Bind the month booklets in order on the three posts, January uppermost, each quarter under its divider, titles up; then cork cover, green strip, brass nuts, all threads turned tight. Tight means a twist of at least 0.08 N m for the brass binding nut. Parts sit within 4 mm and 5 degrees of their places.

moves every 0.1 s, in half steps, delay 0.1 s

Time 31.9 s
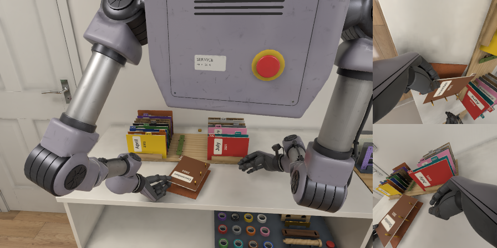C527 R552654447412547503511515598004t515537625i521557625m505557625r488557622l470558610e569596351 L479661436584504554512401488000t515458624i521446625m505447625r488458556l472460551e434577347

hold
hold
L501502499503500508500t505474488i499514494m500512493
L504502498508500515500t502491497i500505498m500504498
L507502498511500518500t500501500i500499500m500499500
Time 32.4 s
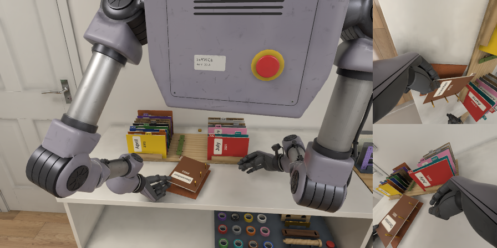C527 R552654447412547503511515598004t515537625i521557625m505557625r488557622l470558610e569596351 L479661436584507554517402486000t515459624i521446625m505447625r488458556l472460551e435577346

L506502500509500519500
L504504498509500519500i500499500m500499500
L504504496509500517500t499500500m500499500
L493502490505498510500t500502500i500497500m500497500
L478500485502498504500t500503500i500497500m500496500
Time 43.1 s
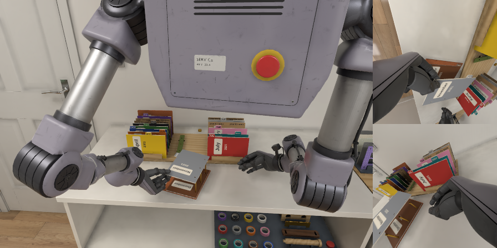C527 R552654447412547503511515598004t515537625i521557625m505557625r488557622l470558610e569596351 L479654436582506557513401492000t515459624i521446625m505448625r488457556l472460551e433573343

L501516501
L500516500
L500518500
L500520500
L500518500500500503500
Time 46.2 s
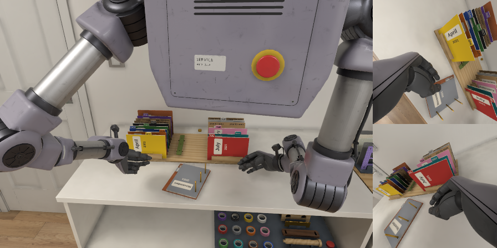C527 R552654447412547503511515598004t515537625i521557625m505557625r488557622l470558610e569596351 L457639446587538532549429450009t515465624i522441625m505441625r489460565l473462559e407558354

L456468568514524521500
L458470570514524521500
L456470574515524522500
L455474575515524522500
L458476573514524521500
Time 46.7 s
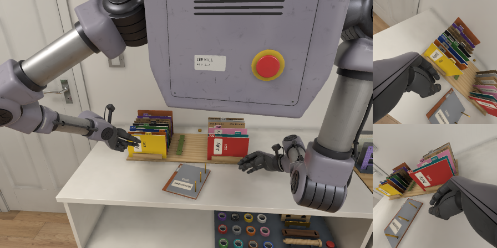C527 R552654447412547503511515598004t515537625i521557625m505557625r488557622l470558610e569596351 L446632463584551519548444432009t515465624i522441625m505441625r489460566l473462559e395549372

L459478574512524522500
L459482577514526523500
L461486575514526523500
L463488572512524522500
L465490574512524522500
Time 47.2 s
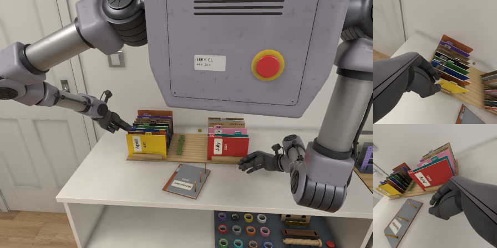C527 R552654447412547503511515598004t515537625i521557625m505557625r488557622l470558610e569596351 L434626483575566507540463416009t515465624i522441625m505441625r489460566l473462559e391543391

L468492571514526521500
L469496569515526522500
L470500568514526523500
L476506565514526523500
L481510562514526523500
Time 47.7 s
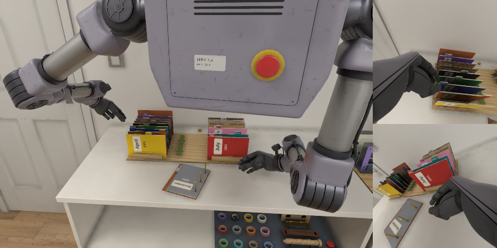C527 R552654447412547503511515598004t515537625i521557625m505557625r488557622l470558610e569596351 L424625504560580498522482404009t515465624i522441625m505441625r489460566l473462559e401559404

L484514559514526523500
L491522551514524523500
L498530544514524523500
L507538531514522521500
L513538518509518517500
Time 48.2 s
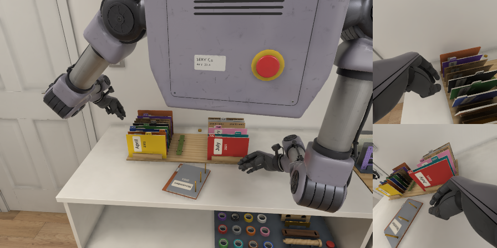C527 R552654447412547503511515598004t515537625i521557625m505557625r488557622l470558610e569596351 L420631517543590497502496400009t515465624i522441625m505441625r489460566l473462559e413568416

L517534508506512511500
L519524503505506507500
L511514500
hold
hold
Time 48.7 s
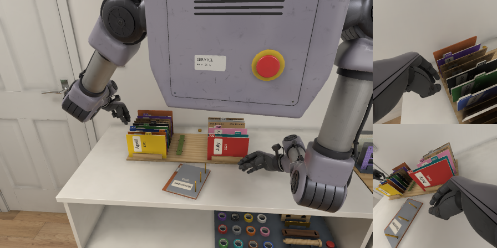C527 R552654447412547503511515598004t515537625i521557625m505557625r488557622l470558610e569596351 L424639520534594498492501400009t515465624i522441625m505441625r489460566l473462559e420573420

hold
L508502500500502500500
L516506501
L520508502500502500500
L521506501
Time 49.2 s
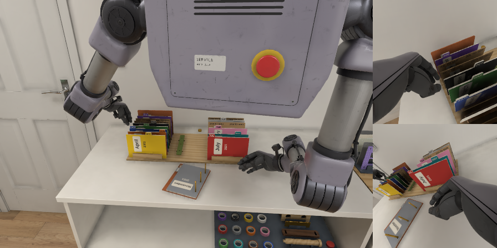C527 R552654447412547503511515598004t515537625i521557625m505557625r488557622l470558610e569596351 L426640520534594498491501400009t515465624i522441625m505441625r489460566l473462559e421574420

L527506497
L530508497
L528508496
L521506498
L513504498
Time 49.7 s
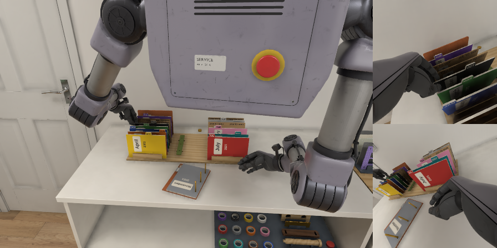C527 R552654447412547503511515598004t515537625i521557625m505557625r488557622l470558610e569596351 L433641519534594498491501400009t515465624i522441625m505441625r489460566l473462559e425577418

hold
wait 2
Lt500498500i500502500m500503500
Lt500497500i500504500m500505500
Lm500505500
Lt500497500i500504500m500505500
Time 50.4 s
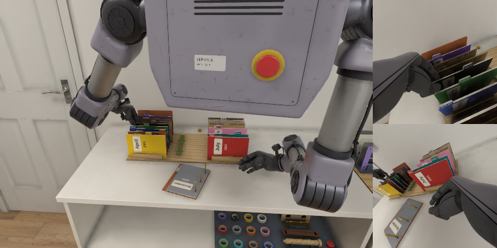C527 R552654447412547503511515598004t515537625i521557625m505557625r488557622l470558610e569596351 L434642519534594498491501400005t515463624i521442625m505444625r489460566l473462559e426577418

Lt500497500i500504500m500504500
Lt500501500i500504500m500500499
Lt501494498i500502499m500504498
Lt503480492i499508496m500510494r500500498l500500498
Lt504468484i499513493m500516491r500500497
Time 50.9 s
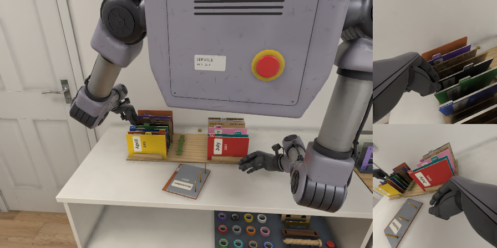C527 R552654447412547503511515598004t515537625i521557625m505557625r488557622l470558610e569596351 L434642519534594498491501400001t515463624i521447625m505447625r489460566l473462559e426577418

Lt505467482i499515492m500517490l500500497
Lt505468483i499515493r500500497
Lr500500497l500500498
L500494500l500500498
L500486500r500500497l500500498
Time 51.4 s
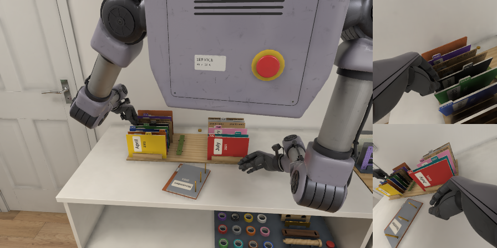C527 R552654447412547503511515598004t515537625i521557625m505557625r488557622l470558610e569596351 L434642519534594498491501400000t514459623i521447624m505448625r489460561l473462556e426577418

L499470499
L499450499i499516492r500499497l500499498
L499426499
L500408500
L500398500r500499499l500499498
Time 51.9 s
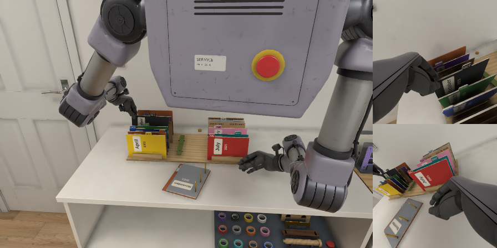C527 R552654447412547503511515598004t515537625i521557625m505557625r488557622l470558610e569596351 L434628519534594498491501400000t515459623i521447625m505448625r488459557l473461553e420574415

L500396500
L504402496497500497500
L514410485491498495500
L523430469483496492500
L529456456474492490500
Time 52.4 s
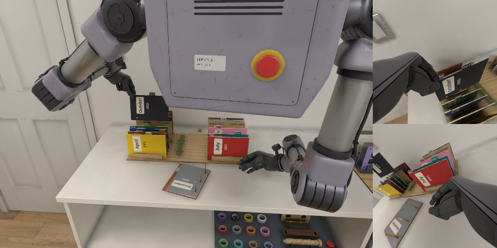C527 R552654447412547503511515598004t515537625i521557625m505557625r488557622l470558610e569596351 L436602516536593494492497400000t515459623i521447625m505448625r488458556l472461551e406561414

L532484445468490487500
L534502439465488487500
L533514435467488489500
L533520435470486489500
L531526434470484489500
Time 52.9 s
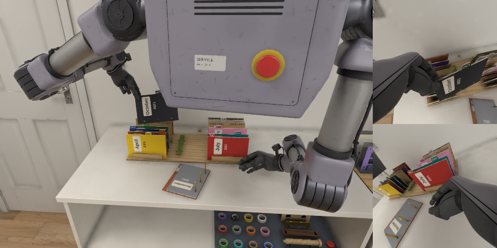C527 R552654447412547503511515598004t515537625i521557625m505557625r488557622l470558610e569596351 L446600500547584473501469405000t515459623i521447625m505448625r488458556l472461551e398552410

L531532434470484489500
L531536434470482489500
L531538434470480489500
L531538434470480489500
L528540437473480488500
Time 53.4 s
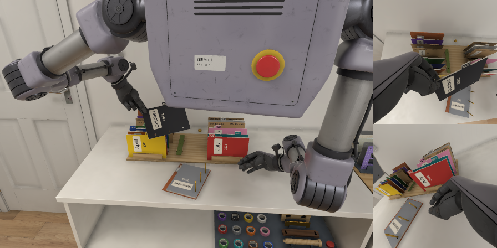C527 R552654447412547503511515598004t515537625i521557625m505557625r488557622l470558610e569596351 L455609481561569461512443419000t515459623i521447625m505449625r488458556l472461551e396549404

L527542438474478487500
L526542439475478488500
L524544441475478488500
L525544444477476487500
L523544445477474484500
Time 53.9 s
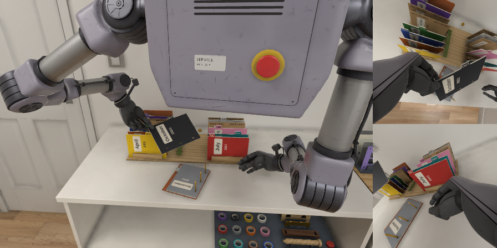C527 R552654447412547503511515598004t515537625i521557625m505557625r488557622l470558610e569596351 L463620464577551461520424438000t515459623i521447625m505449625r488458556l472461551e396554395

L522544447478476485500
L520546448478476485500m500515492r500499499l500499500
L520546448478474485500
L518546451478474485500
L517546455481476485500
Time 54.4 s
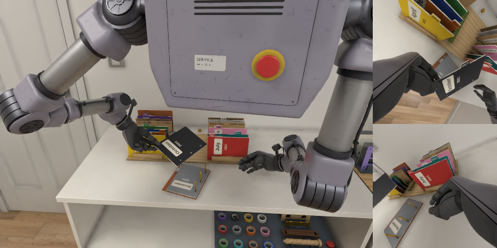C527 R552654447412547503511515598004t515537625i521557625m505557625r488557622l470558610e569596351 L470631450591532473520410461000t515459623i521447625m505449625r488457556l472460551e401561382

L518544460482476484500
L515546460480474484500
L513544465481476485500
L510540474484480485500
L508534483487484488500
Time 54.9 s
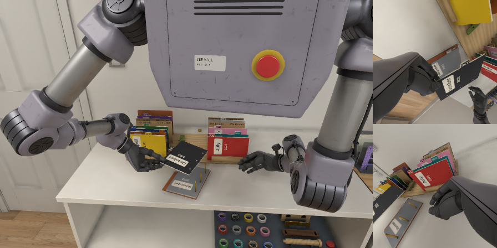C527 R552654447412547503511515598004t515537625i521557625m505557625r488557622l470558610e569596351 L475644440599512493511402484000t515459623i521447625m505449625r488457555l472460551e411570369

L504528490490488491500
L501522493493490493500
L501518496
L501512499
hold
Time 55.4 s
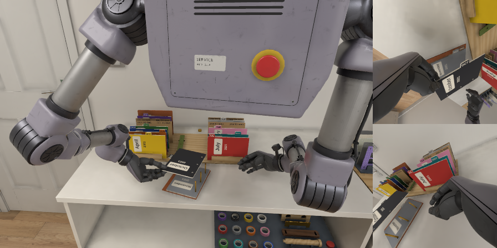C527 R552654447412547503511515598004t515537625i521557625m505557625r488557622l470558610e569596351 L475649438600507499507401490000t515459623i521447625m505449625r488457555l472460551e415573368

hold
hold
L504506498504502498500
L510514498508502500500
L513518498510502501500
L513518498508504500500
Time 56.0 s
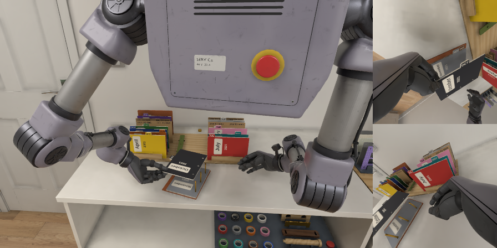C527 R552654447412547503511515598004t515537625i521557625m505557625r488557622l470558610e569596351 L477652438600507498507401486000t515459623i521447625m505449625r488457555l472460551e419576367

L507518498506504500500
L504516498
L501516499501500501500
L501516501
L501518501
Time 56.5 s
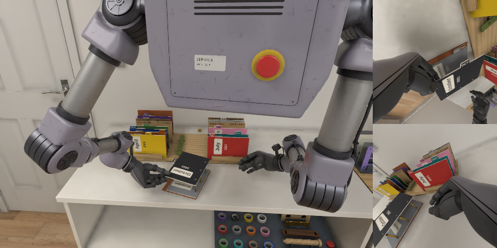C527 R552654447412547503511515598004t515537625i521557625m505557625r488557622l470558610e569596351 L478656437600508497507402482000t515459623i521447625m505449625r488457555l472460551e422579367

L500518500t503469483
L499518499502500504500
L500516500503500506500
L501510501502500504500
hold
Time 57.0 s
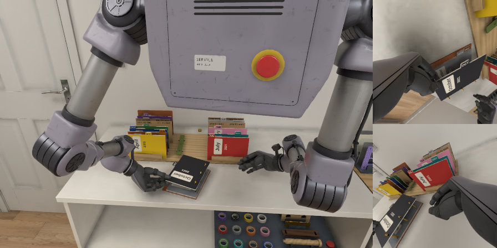C527 R552654447412547503511515598004t515537625i521557625m505557625r488557622l470558610e569596351 L478661437599510497509402481000t515459623i521447625m505449625r488457555l472460551e426581367

L500500500501500501500
hold
hold
L501500499502500507500t502476489i499513494m500511494
L501502499503500511500t501492497i500505498m500504498
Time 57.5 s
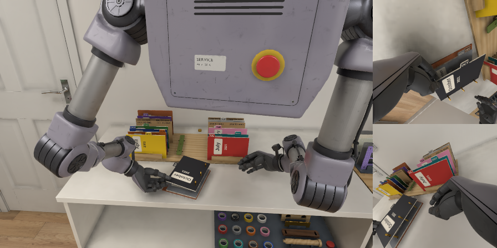C527 R552654447412547503511515598004t515537625i521557625m505557625r488557622l470558610e569596351 L478661438599511497510403480000t515459623i521447625m505449625r488457555l472460551e426582367

L504502498505500513500t500501500i500499500m500499500
L504502498506500514500
L506502497505500515500i500499500m500499500
L501502499505498515500t500500499m500499500
L489500500t500502500i500497500m500497500
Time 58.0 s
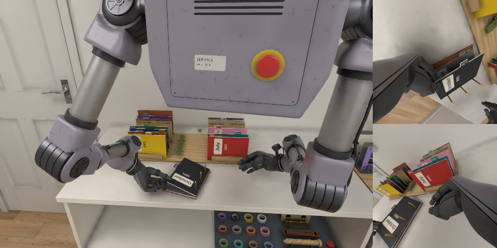C527 R552654447412547503511515598004t515537625i521557625m505557625r488557622l470558610e569596351 L479662437597524497523406476001t515462624i521445625m505447625r488457555l472460551e430582362

L473500500t499503500
L459498500
L455490502501502501500t499500500
L459468509506506505500t500499500i500501500r500501501l500500501
L465446517512512508500t501500500i500501500m500497500r500501505l500501504
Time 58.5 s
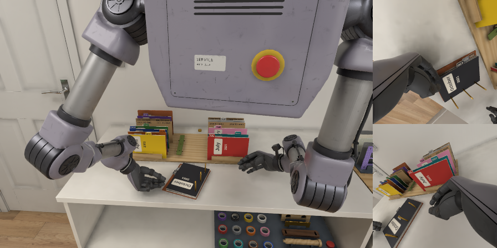C527 R552654447412547503511515598004t515537625i521557625m505557625r488557622l470558610e569596351 L471662437596528498527407475006t514464623i521442625m505444625r488457555l472460551e423578363

L466434531516518512500t501501501i500499500r500503506l500501504
L464432545519520515500i500499500r500503507l500501504
L459436560522522517500r500501505l500501504
L456444566520522516500r500500504l500501504
L456450571522522515500l500501503
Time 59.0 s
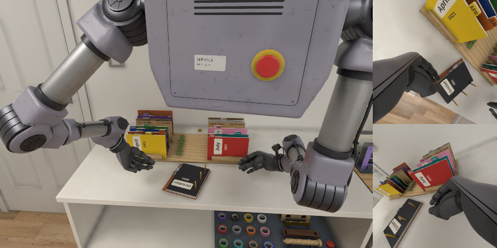C527 R552654447412547503511515598004t515537625i521557625m505557625r488557622l470558610e569596351 L460645448589543487533418454008t515465624i521441625m505441625r489460564l473461557e403562374

L454452577523522516500r500500502
L455458578522522517500
L457462580520522516500
L457464583520522516500
L457468583520520516500
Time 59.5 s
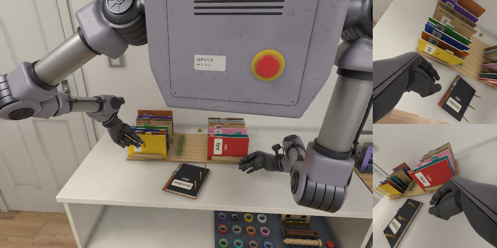C527 R552654447412547503511515598004t515537625i521557625m505557625r488557622l470558610e569596351 L447633469578559479532434432009t515465624i521441625m505441625r489460566l473462559e396553390

L457472583522520517500
L461476581522520517500
L461480581520522516500
L464484581520522516500
L465486582522522517500
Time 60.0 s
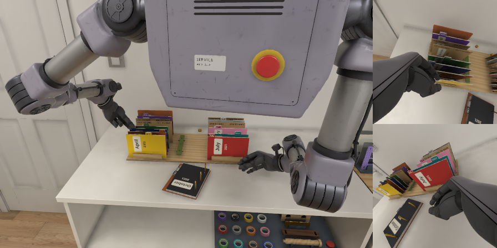C527 R552654447412547503511515598004t515537625i521557625m505557625r488557622l470558610e569596351 L436627489564573478526452416009t515465624i521441625m505441625r489460566l473462559e400558400

L468492576522520517500
L469496578522520517500
L473500573522522517500
L479506570522522517500
L483514566522522517500
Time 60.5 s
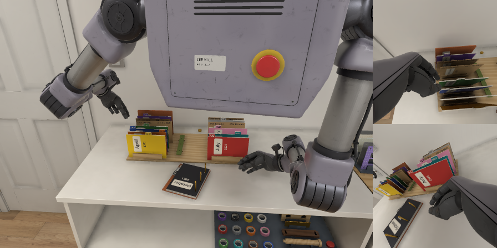C527 R552654447412547503511515598004t515537625i521557625m505557625r488557622l470558610e569596351 L426625511548586483513473405009t515465624i521441625m505441625r489460566l473462559e411567414

L491524560523522519500
L498532550521520519500
L509540535519518518500
L515542522518514513500
L517538508512510508500
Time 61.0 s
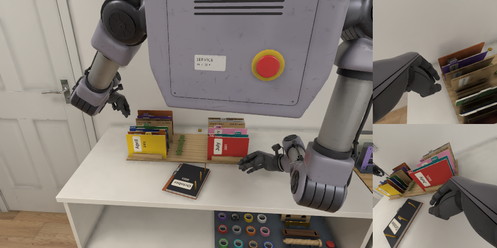C527 R552654447412547503511515598004t515537625i521557625m505557625r488557622l470558610e569596351 L424632526530595492496493400009t515465624i521441625m505441625r489460566l473462559e425572427

L518528501506506505500
L511514500
L504506498
hold
L500500500
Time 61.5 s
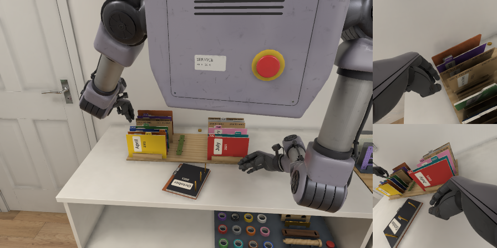C527 R552654447412547503511515598004t515537625i521557625m505557625r488557622l470558610e569596351 L427639527526597496491498400009t515465624i521441625m505441625r489460566l473462559e429574428

L503500500
L510502498501500499500
L515504495504500498500
L520504494
L522504493503500500500
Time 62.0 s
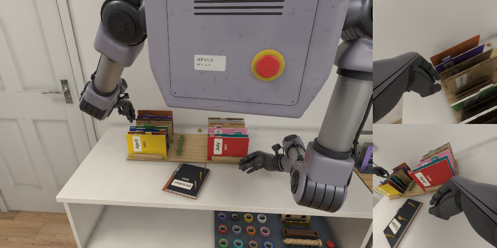C527 R552654447412547503511515598004t515537625i521557625m505557625r488557622l470558610e569596351 L430639527526596498491500400009t515465624i521441625m505441625r489460566l473462559e430576426

L527506495503500500500
L529508495503500500500
L528508493504500498500
L524506495
L511502497503500500500
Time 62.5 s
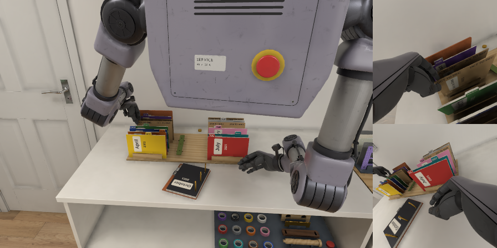C527 R552654447412547503511515598004t515537625i521557625m505557625r488557622l470558610e569596351 L436641525527596500491503400008t515465624i521441625m505441625r489460566l473462559e431579422

L503500500
hold
hold
Lt500498500i500501500m500502500
L500500500t500495500i500504500m500505500
Lt500495500m500505500
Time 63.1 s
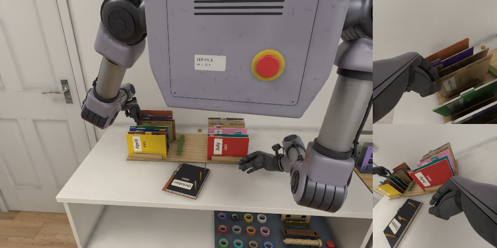C527 R552654447412547503511515598004t515537625i521557625m505557625r488557622l470558610e569596351 L438641525527596502491504400005t515463624i521442625m505443626r489460566l473462559e432580421

Lt500495500i500504500m500506500
Lt500495500i500504500m500505500
Lt500499499m500501499
Lt502485495i500505498m500506496r500500499l500500499
L501492499t504472487i499511495m500512492r500500497l500500497
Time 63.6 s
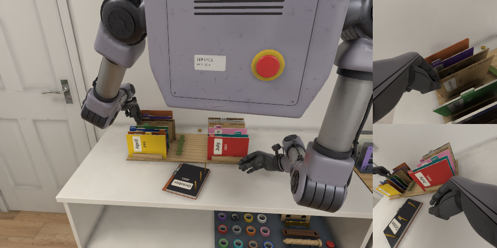C527 R552654447412547503511515598004t515537625i521557625m505557625r488557622l470558610e569596351 L438641525527596502491504400000t515460625i521447625m505447626r489460566l473462559e432580421

L500480500t505464480i499516491m500517489
L499458501t505466481m500517490r500500497
L500438500i499517492m500518490r500500497l500500498
L499418499l500500498
L499402499r500500497l500500498
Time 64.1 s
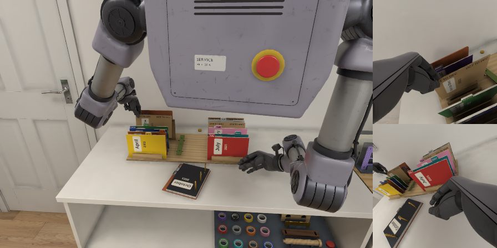C527 R552654447412547503511515598004t515537625i521557625m505557625r488557622l470558610e569596351 L438631525526596502491504400000t515457624i521446625m505447625r489460562l473462556e428578419

L499396501499498499500i498519491r500500497l500499498
L501400499494496497500
L505418488485492489500r500499497l500499498
L508440477477486484500
L511462467474482481500
